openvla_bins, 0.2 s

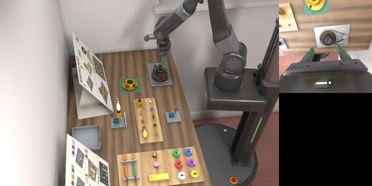R 125 -192 1822, 1 70 71, -12 -71 70, 78. Camera 1341, 0 -69 -72

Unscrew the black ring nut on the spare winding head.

126 140 152 128 147 147 181
